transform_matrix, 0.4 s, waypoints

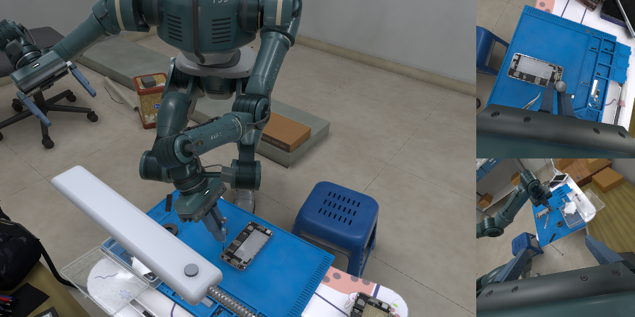R 435 -238 756, 34 72 -60, 78 -57 -24, 110. L 598 137 569, 18 45 -87, 92 -39 -2, 9. Camera 1133 235 1196, -78 -9 -61, -13 99 2
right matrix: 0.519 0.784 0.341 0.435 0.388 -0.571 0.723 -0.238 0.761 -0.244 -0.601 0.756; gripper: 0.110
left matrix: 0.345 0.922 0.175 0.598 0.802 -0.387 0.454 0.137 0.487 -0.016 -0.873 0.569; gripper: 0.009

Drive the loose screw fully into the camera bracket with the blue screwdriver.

left matrix: 0.142 0.987 0.068 0.601 0.862 -0.158 0.482 0.137 0.487 -0.010 -0.873 0.566; gripper: 0.000
